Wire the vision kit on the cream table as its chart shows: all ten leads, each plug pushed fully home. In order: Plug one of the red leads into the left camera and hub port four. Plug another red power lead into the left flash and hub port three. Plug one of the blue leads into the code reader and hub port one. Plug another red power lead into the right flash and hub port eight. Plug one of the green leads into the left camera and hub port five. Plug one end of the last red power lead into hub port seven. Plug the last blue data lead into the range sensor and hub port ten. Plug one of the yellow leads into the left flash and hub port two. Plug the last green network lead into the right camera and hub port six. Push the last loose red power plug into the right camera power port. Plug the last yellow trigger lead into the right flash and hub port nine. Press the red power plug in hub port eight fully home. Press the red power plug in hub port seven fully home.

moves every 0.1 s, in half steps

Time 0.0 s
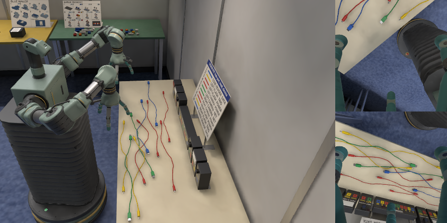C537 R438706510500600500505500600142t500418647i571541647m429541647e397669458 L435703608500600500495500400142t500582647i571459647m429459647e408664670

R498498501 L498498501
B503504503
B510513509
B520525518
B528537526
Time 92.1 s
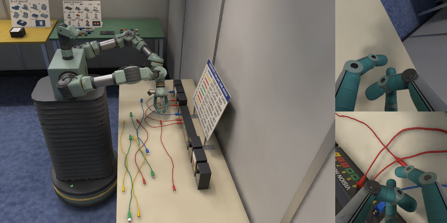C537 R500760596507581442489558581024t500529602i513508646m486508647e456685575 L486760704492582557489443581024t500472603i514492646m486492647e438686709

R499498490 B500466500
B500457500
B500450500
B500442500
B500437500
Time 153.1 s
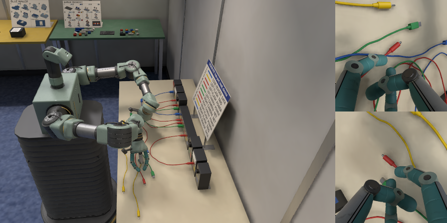C537 R475766481517582446476557579023t500528603i513507646m487508647e455683453 L467766582471582550459442571024t500472603i514492647m487492647e453695613

R499496504 L497498505
hold
hold
hold
hold
hold
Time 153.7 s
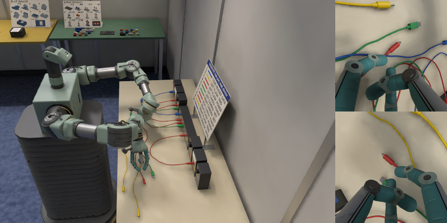C537 R475766482517582446476557579023t500528602i513507646m487508647e455683453 L467766583471582550459442571024t500472603i514492647m487492647e453695613

R501510496488500495500 L492512507510502505500
R503524491476500491500 L486526515520504510500
R505540484472500492500 L483540520523504512500
R507544481479500494500 L484546522518504509500
R507540481 L486538521
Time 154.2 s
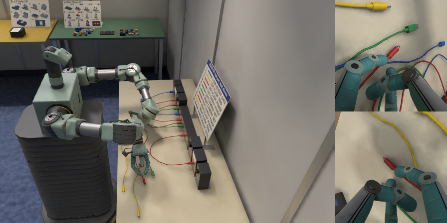C537 R476772479519574436478567571023t500528603i513507646m487508647e459686460 L465772586468574559464433565023t500472603i514492647m487492647e454698608

R505530484495500497500 L486526521
R501522485 L485514519
R501514485 L487508517500498500500
R502510487 L489504510500488500500
R501508491 L488500502500476500500
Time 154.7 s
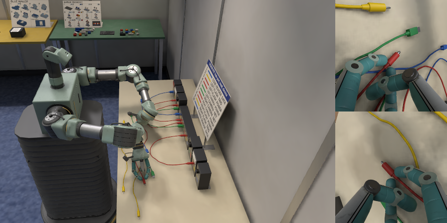C537 R477776475520573435479568570022t500528603i513507646m487507647e459690459 L463775589466573559463432563024t500472603i514492647m487492647e454701611

Rm499501500 L487500498500468500500
Ri501502501m498503500 L486502496500466500500
Ri501504502m497505501 L489506497500476500500
Ri502506503m496507502 L491508499500486500500
Ri503509504m495509503 L494508500
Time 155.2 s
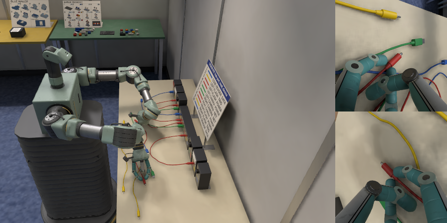C537 R477776475520573435479568570021t500528603i512506646m487506645e459690459 L461776588457573552453432556023t500472603i514492647m487493646e454704613

R499502498t500500499i504511504m495510504 L496508501
Rt500500498i505512504m494511505
hold
Ri502501500m500500501 L497504503i501497502
Rt500500501i503501500m499500501 Li501495502
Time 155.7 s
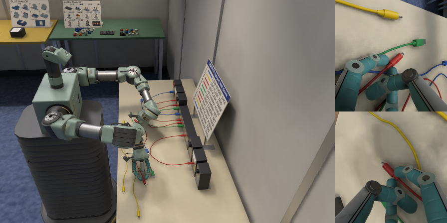C537 R478776475520573435479568570022t500528601i513507647m488507646e459690459 L461776588456573552452432556022t500472603i513494646m487495646e454705613

Ri503502499m498500501 Li501494502
Ri504504500m496502501 Li502492503
Rt500500501i504507501m494505502 Li502490503
Ri504508503m493508503 Lt500500499i497498502m515506493
Li482507489
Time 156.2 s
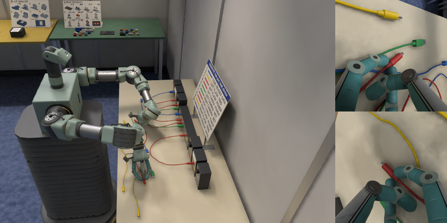C537 R478777475520573435479568570022t500528602i513506644m487505645e459690459 L461776588456573552452432556020t500472602i512494647m488495645e454705613

Li482508489
Lt500500501m514506491
Rt500500498i500502503m500503502 Li486504492m518505488
Rt500500499i498502503m500505503 Li488501494
Ri497502503m500506503
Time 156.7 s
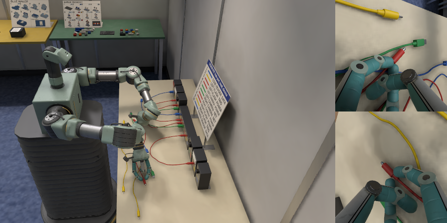C537 R478776475520573435479568570021t500529601i512505646m487505647e459690459 L461777588456573552453432556012t500472603i507500643m493501643e454705613

Rt500500501i499504503m500509503 Lt500500499
Ri500507502m499511502 Lt500500498i488499495
Ri503510502m498513502
hold
hold
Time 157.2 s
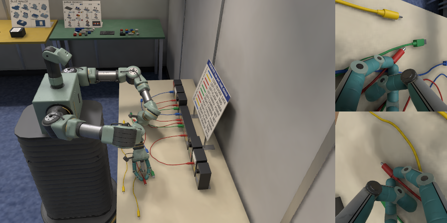C537 R478776475520573434479569570021t500529602i511506647m487507647e459690459 L461777588456573552453432556012t500472601i507500643m494501643e454705613

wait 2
Rt500499498i484491489m517491490
Rt500499499i483490489
Ri485491490m515491491
Rt500500501i488497494m511497494
Ri489501495m511500495
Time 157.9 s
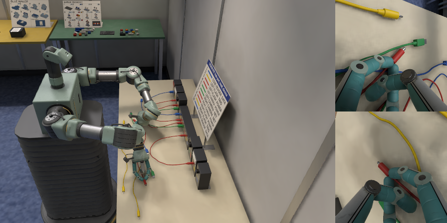C537 R478777475520573435479568570014t500528601i508500643m491500644e459691458 L461777588456573552453432556012t500472601i507500643m494501643e454705613

Rt500501501
hold
hold
hold
hold
Lt500500502i510494501m488493503
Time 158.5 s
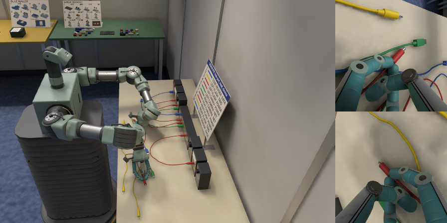C537 R478777475520573435479568570014t500529602i508501644m491502644e459691458 L461777588456573552453432556012t500472601i507500643m494501643e454705613

Li508495499m489494501
Li509495499
Lt500500499i508496501m490494502
Lt500500498i502497503m498496503
Li499498503m501497503
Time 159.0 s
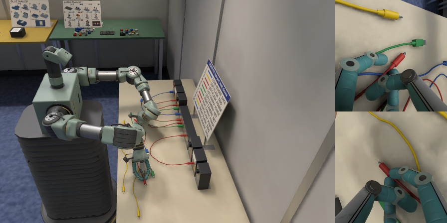C537 R478777475520573435479568570015t500529602i508501644m491502644e459691458 L461777588456573552453432556026t500472602i517494643m484495644e454705613

Li496499503m502497503
Li491499502
Lt500500501i488498501m502497501
Li489495501
Li495493501
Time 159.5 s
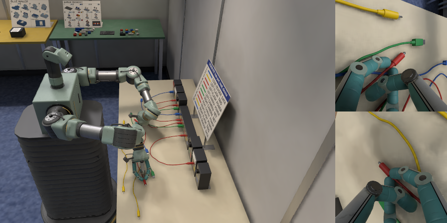C537 R478777475520573435479568570014t500529602i508501644m491502644e459691458 L461777588456573552453432556018t500472601i506495646m485496646e454705613

Lt500500501i504491502
Li509492501m502496501
Lt500500499i509495500m503493501
Lt500500498i510498499m503494501
Li513499500m501497500
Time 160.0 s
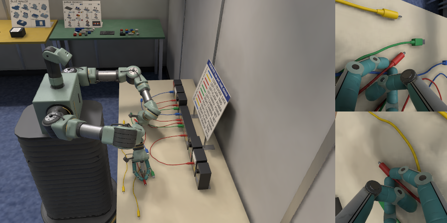C537 R478777475520573435479568570015t500529602i508501644m491502644e459691458 L461776588456573552452432556021t500472601i510493644m486495646e454705613

Li516499503m501495501
L496504501t500500501i514499505m501493501
L496506501i504500504m500496501
Lt500500502i492499502m500497501
Li485495501
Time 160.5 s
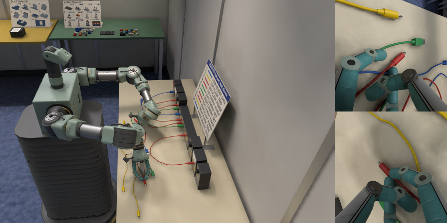C537 R477777475520573435479568570014t500529602i508501644m491502644e459691458 L461777588456573552452432556028t500472601i523496646m486495646e454705613

Li483491501
L495504504i483491499
Li489488499m501496500
Li498486500
Li504487500m503494501
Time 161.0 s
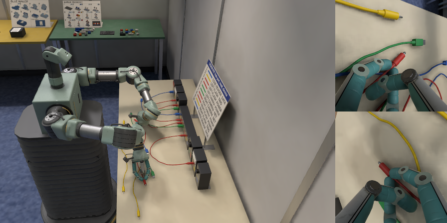C537 R477777475520573435479568570015t500529602i508501644m491502644e459691458 L461777588456573552453432556018t500472603i503494645m484496646e454705613

Lt500500499i506491499m504492501
Lt500500498i509495499m506489501
Li513498501m506487501
Li520499505m505485501
Li522502506m503483502
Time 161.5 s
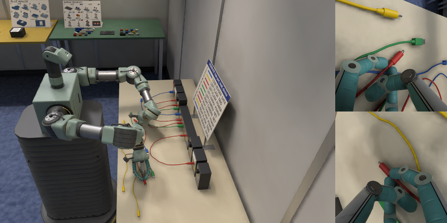C537 R478777475520573435479568570014t500529602i508501644m491502644e459691458 L461777588457573552452432556021t500472601i511492642m488495646e454705613

Lt500500501i514504504m501482502
Lt500500502i501504503m498481503
Li489500502m496480504
Lm494479504
Lm492478504
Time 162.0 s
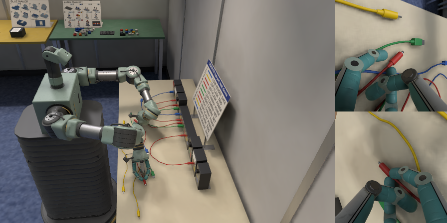C537 R477777475520573435479568570015t500529602i508501644m491502644e459691458 L461776588456573552452432555026t500472602i521497648m488494646e454705613

L495508504i496498500m491478504
L492508509m490477504
L493508511m490477504
Lm490478505
Li498500501m491481505
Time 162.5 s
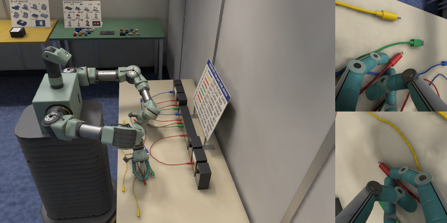C537 R477777475520573435479568570014t500529602i508501644m491502644e459691458 L460776588457573552452432556024t500472603i515495648m487491645e454704614

Lm493484505
Li498500500m493486505
L494510506m494489505
Lm495491505
Li498499500m494493505
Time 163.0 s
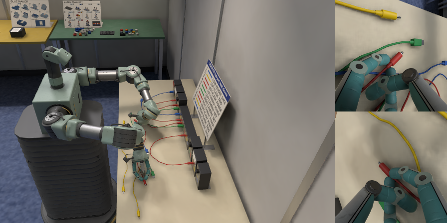C537 R478777475520573435479568570015t500529602i508501644m491502644e459691458 L460776588457574552452432556021t500472603i512496648m488492646e454704614

Lm494494505
Lm492493505
Li492503498m503499503
Li484507490m517507491
Lm517506491
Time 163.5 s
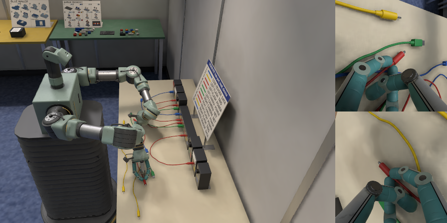C537 R478777475520573435479568570014t500529602i508501644m491502644e459691459 L460777589457573552453432556014t500472602i507500646m490498646e454705614

Li488504492m514502493
L497500503i488500494m512498495
Lt500500498
hold
hold
hold
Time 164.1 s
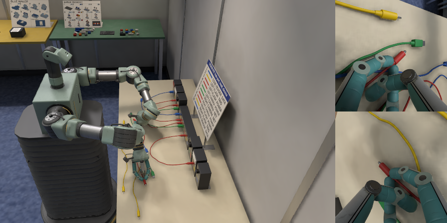C537 R478777475520573435479568570014t500529602i508501644m491502644e459691458 L460777589456573552453432556014t500472601i508501645m491499645e454705614

Li487501494
hold
hold
R496486501 L500482500500506500500
R494474502 L504464499500514500500
R490464501500502500500 L514448498500526500500
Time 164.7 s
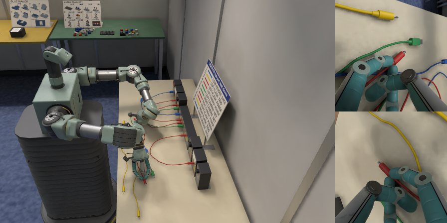C537 R477775475520573435479568570014t500529602i508501644m491502644e459690458 L461775589458573554455432558014t500472601i508500646m491498645e454704614

R484464501500504500500 L522442497500538500500
R481470500500506500500 L530450497500546500500
R479478499500508500500 L535458497500550500500
R480484498500508500500 L535468499500550500500
R480488498500508500500 L538472500500552500500
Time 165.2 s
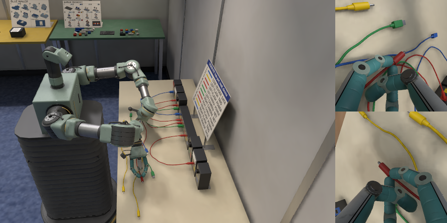C537 R474771474517573434482568571014t500529602i508501644m491502644e457686457 L468766588477573564475432569014t500472601i508500646m491498645e454693608

R480490498500508500500 L538476500500552500500
R479490499500508500500 L537478498500552500500
R477492499500508500500 L538480494500552500500
R477494501500508500500 L539482492500552500500
R477496501500508500500 L543482490499552498500
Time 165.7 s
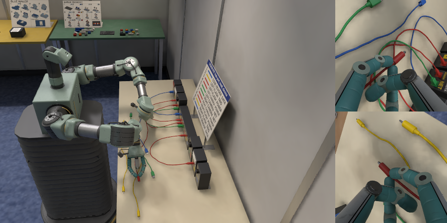C537 R470770474514573434485568572014t500529602i508501644m491502644e457686456 L475763588498573568498432573014t500472601i508500646m491498645e453686605

R477496501498508501500 L544484488497552499500
R477498501498508501500 L546486485497552499500
R478498503500508500500 L547488483498552501500
R478500503500508500500 L550490480498552501500
R478502503500508500500 L551492477498552501500
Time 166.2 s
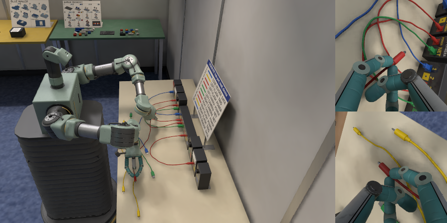C537 R466770474510573433489568572014t500529602i508501644m491502644e457687456 L487761584523574563526433569014t500472601i508500646m491498645e452682604

R478502503500508500500 L553494475498552501500
R480504502500508500500 L554496472498552501500
R480504502 L553498470498552501500
R482506502500506500500 L552500466498552501500
R483508499500506500500 L551504463498552501500
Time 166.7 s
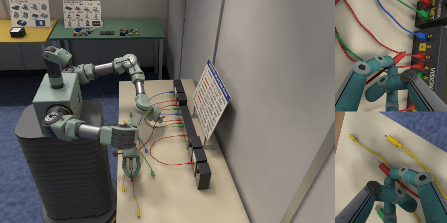C537 R462771474507573432493568573014t500529602i508501644m491502644e458689456 L498761577543575550549434556014t500472601i508500646m491498645e452681605

R485508499500506500500 L551506456497552499500
R487510500500506500500 L551512450497552499500
R490510501 L549516444497552499500
R490512503 L550520440498552501500
R494512506499502498500 L551522437500552500500
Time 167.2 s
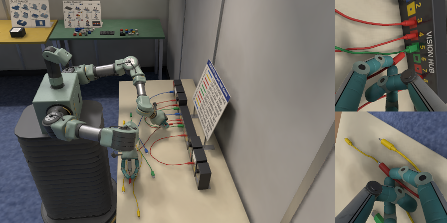C537 R460774474504573432495568573014t500529602i508501644m491502644e458691456 L509764566557576532566434537014t500472601i508500646m491497645e452685606

R494512513 L552522439500548500500
R493510519 L550524446499542498500
R494508521 L546520460499534498500
R495506516 L539518473499526498500
L525510486
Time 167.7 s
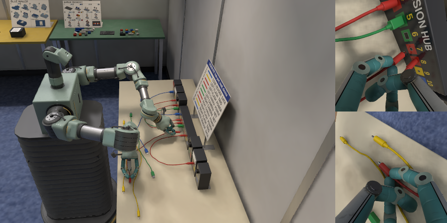C537 R460776477505573432496568573014t500529602i508501644m491502644e460694459 L519769557564575517573434519014t500472601i508500646m491497645e454692604

L513504494
hold
L498498501498502501500
hold
hold
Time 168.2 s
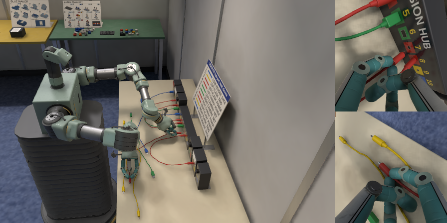C537 R460776477505573432496568573014t500529602i508501644m491502644e460695459 L520769556564576515574434517014t500472601i508500646m491497645e454694604

hold
L500494506
L501492510
L503492510
L504494507
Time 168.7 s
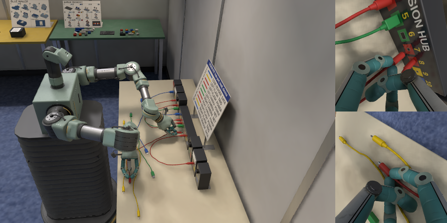C537 R460776477505573432496568573014t500529602i508501644m491502644e460695459 L521769557564576514574435517014t500472601i508500646m491497645e454694605

L506496504
L508496504
L508496504
L507496502501498497500
L504500501502496493500
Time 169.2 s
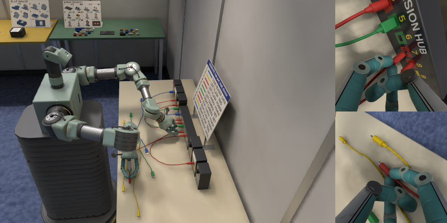C537 R460776477505573432496568573014t500529602i508501644m491502644e460695459 L523768557564575515573434517014t500472601i508500646m491497645e454694605

L501502497504492486500
L504502499
L506498500501494491500
L511494503
L512494505
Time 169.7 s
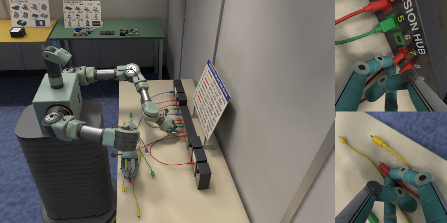C537 R460776477505573432496568573014t500529602i508501644m491502644e460695459 L523769557568571518569430519014t500472601i507499646m492495646e454695602

L512494505
hold
hold
hold
L498496501
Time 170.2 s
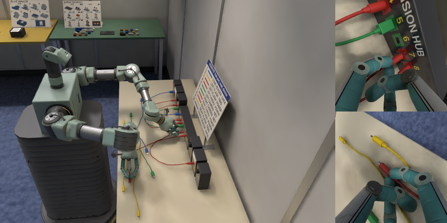C537 R459776477505573432496568573014t500529602i508501644m491502644e460695459 L524769557567572519569430519015t500472601i507498646m493492646e454695602

L492496501t500500501
L487498498
L483498499t500500502
L480498498m513504493
L479498499
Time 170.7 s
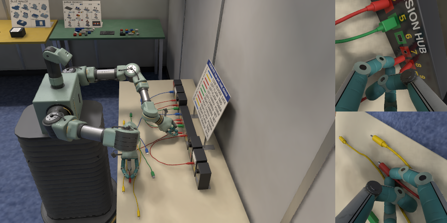C537 R460777477505573432496568573014t500529602i508501644m491502644e460695459 L522769556568571519569430519013t500472603i506501645m492494646e454695602

L481498500
L484498501
hold
hold
L496498501
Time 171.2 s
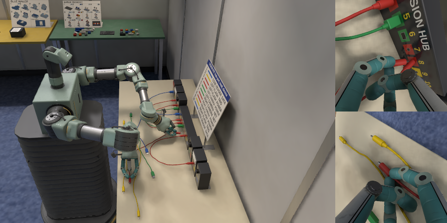C537 R460776477505573432496568573014t500529602i508501644m491502644e460695459 L520769556568571519569430519014t500472603i506503644m494492646e454694602

hold
hold
hold
hold
Lm507506495
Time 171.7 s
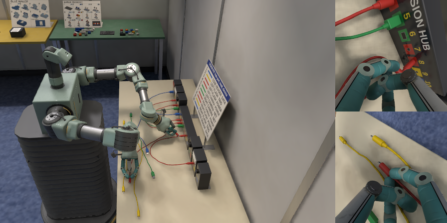C537 R460776477505573432496568573014t500529602i508501644m491502644e460695459 L520769556568571519569430519013t500472603i498506639m500491643e454694602

Lt500500498
Lm506506495
hold
hold
hold
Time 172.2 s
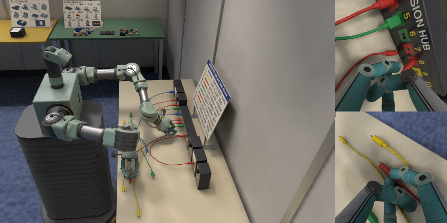C537 R460776477505573432496568573014t500529602i508501644m491502644e460695459 L520769556568571519569430519013t500472601i496506638m501492643e454694602

Lt500500501i512489507m486501504
hold
hold
Lt500500501i511491505
hold
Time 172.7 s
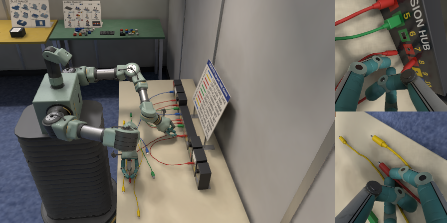C537 R460776477505573432496568573014t500529602i508501644m491502644e460695459 L520769556568571519569430519020t500472602i509495646m487493646e454694602

Lt500500499
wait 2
Li501500500
hold
Lt500500501
hold
Lt500500501
hold
L489496506501504502500
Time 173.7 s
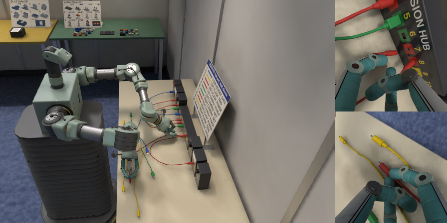C537 R460776477505573432496568573014t500529602i508501644m491502644e460695459 L520769556568571519569430519023t500472602i513492647m487493646e454694602

L475494512501510502500
L458498520499514504500
L447506525499516504500
L449518525499514504500
L460532519
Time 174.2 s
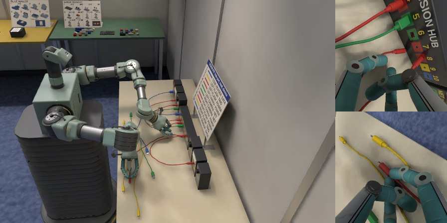C537 R460776477505573432496568573014t500529602i508501644m491502644e460695459 L513770559567573513571431513023t500472602i513492647m487493647e453692610

L472538511
L485538505
L492528502
hold
hold
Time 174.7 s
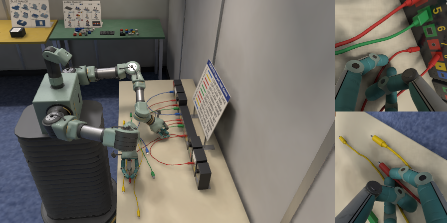C537 R460776477505573432496568573014t500529602i508501644m491502644e460695459 L510776560567573512572432512022t500472602i513494646m487494646e454696611

Li500497500m499497501
Li500494501m499495502
Li500492501m498493502
Li490500499m509500499
Li487501498m512501499
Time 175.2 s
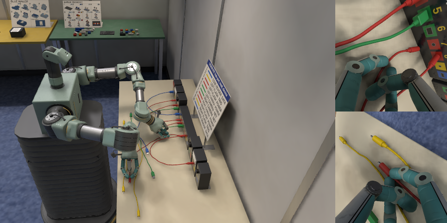C537 R460776477505573432496568573014t500529602i508501644m491502644e460695459 L510776560567573512572432512018t500472602i509494646m490494646e454696611

Li489502499m511500500
Li497500501m503499502
Li498499501m499497502
Lt500500499i499498502m497496503
Li500498502m495496503
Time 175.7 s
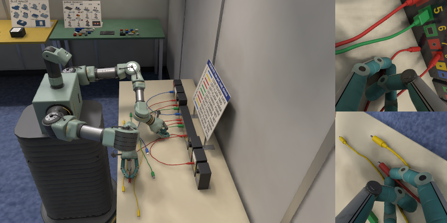C537 R460776477505573432496568573014t500529602i508501644m491502644e460695459 L510776560567573512572432512013t500472602i506496647m494496647e454696611

hold
hold
hold
L488504502
L475504502500502500500
L456504501
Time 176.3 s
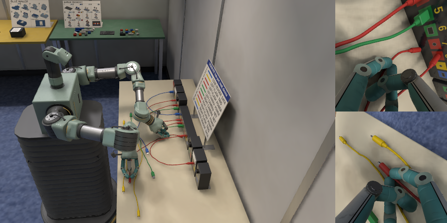C537 R460776477505573432496568573014t500529602i508501644m491502644e460695459 L509777560567573512572432512013t500472601i505497648m492497648e454696611

L443504499
L434502498
L434502498501502502500
L439502499
L448504500
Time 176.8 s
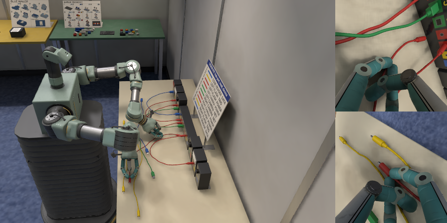C537 R460776477505573432496568573014t500529602i508501644m491502644e460695459 L498777560568573511572431511013t500472601i505497648m491498648e453694611

L463504502
hold
L488502502
Le500500500
Re501494504
